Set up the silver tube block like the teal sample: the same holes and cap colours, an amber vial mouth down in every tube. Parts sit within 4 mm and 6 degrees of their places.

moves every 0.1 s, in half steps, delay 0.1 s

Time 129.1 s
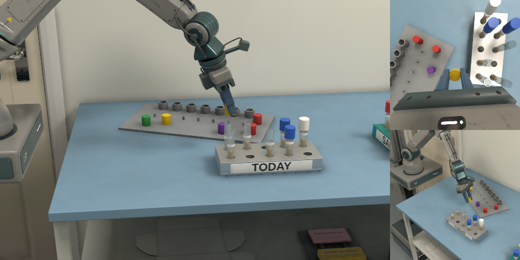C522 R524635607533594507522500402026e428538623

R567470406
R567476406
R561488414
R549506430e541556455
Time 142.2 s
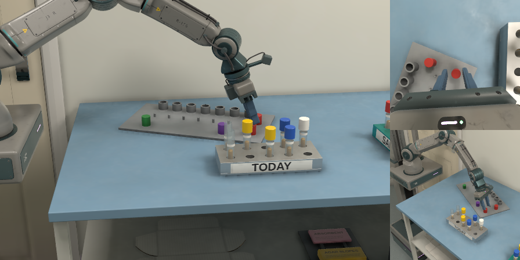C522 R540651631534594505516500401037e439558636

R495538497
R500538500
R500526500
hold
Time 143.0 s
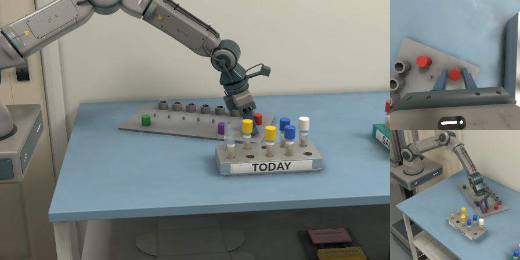C522 R539659630534594505516500401037e441561635

hold
hold
hold
R500494500
R500482500
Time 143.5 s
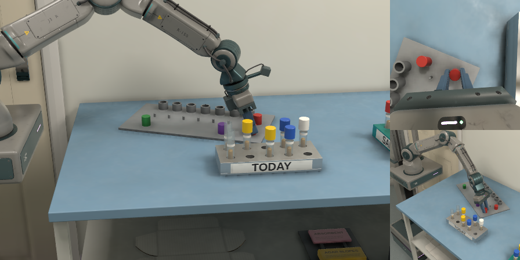C522 R539659630534594505516500401025e441561635

R494464487
R487448462500502500500e483462490
R478436437
R475434424500502500500
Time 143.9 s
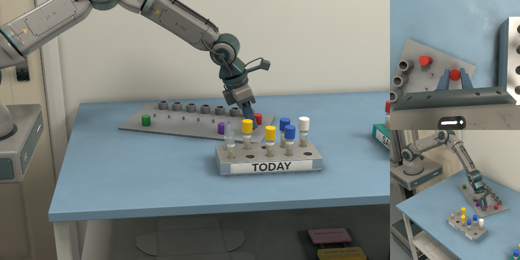C522 R538652628534594505515500401025e439557634

R473436418500504500500
R472440414
R470442415
R471444412501502502500
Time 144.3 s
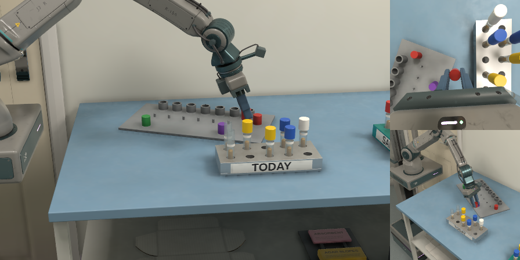C522 R533639612534594504513500401025e434546627

R471446411501504502500
R471452411e480468464
R468462409500504500500e482474466
R470474407
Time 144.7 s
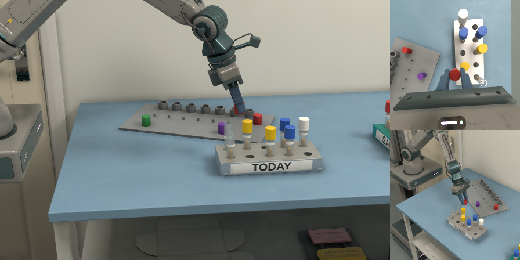C522 R527629594534594504511500401025e430538619

R473496418
R481522441498502501500
R489536470
R497528488
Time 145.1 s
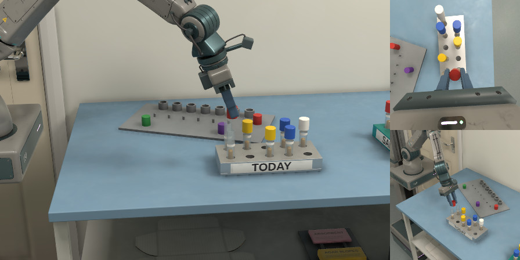C522 R521627578534594503510500400025e428535611

R499512498
R500504500
hold
R500502500
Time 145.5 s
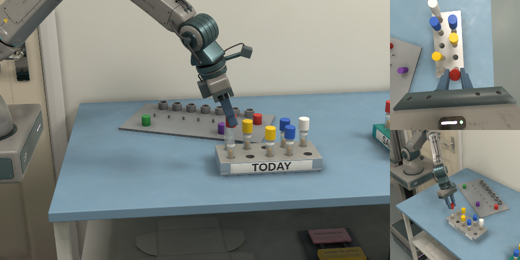C522 R521631576534594503509500400025e429536611

hold
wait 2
R499504498
R499510498
R499518498
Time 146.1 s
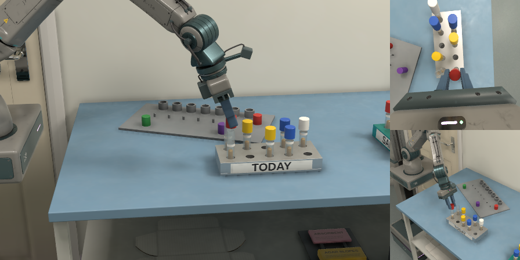C522 R521632576534594503509500400025e429536610

R500524500
R500528500
R500528500
R500524500
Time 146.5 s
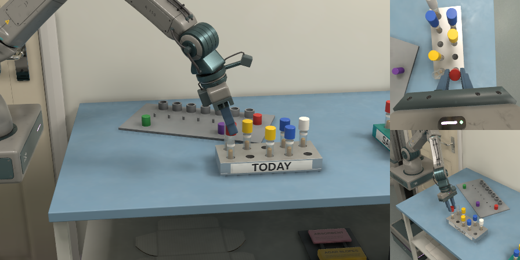C522 R521637576534594503509500400025e431538610

R500520500
hold
R500504500
hold
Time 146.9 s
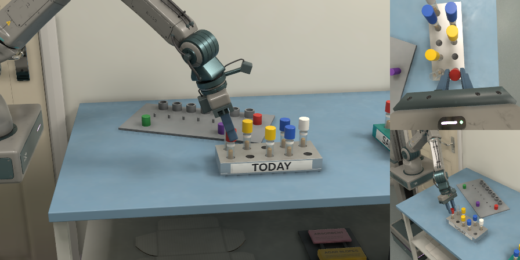C522 R521640576534594503509500400025e432539609

hold
R500500500502500499511
hold
hold
hold
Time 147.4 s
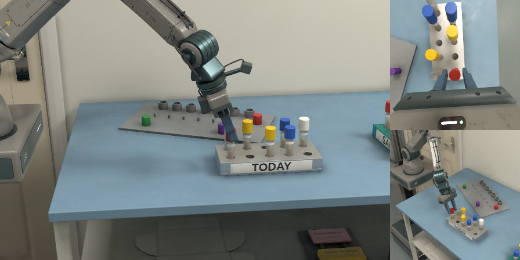C522 R521640576534594503509500400036e432539609

R500488500
R500470500
R505456517
R516458550498498501500
R527470584500496500500
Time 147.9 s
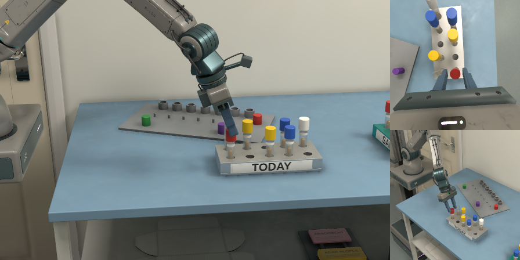C522 R521635577534594503509500400036e431537610

R534488600500494500500e504514553
R536500606500494500500
R536510608500494500500
R534514609500494500500
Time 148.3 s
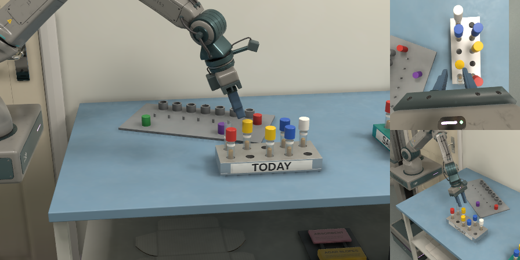C522 R527632595534594504513500401036e431539619

R534518607500492500500
R536520608500492500500
R536524606500492500500
R535526604500494500500e520552548
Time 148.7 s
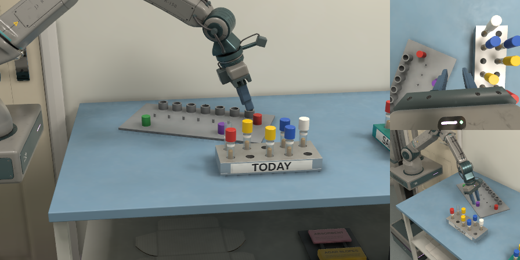C522 R535635617533594506517500402036e434546628

R535530604500494500500
R534536600500494500500
R532542593499494498500
R525544574
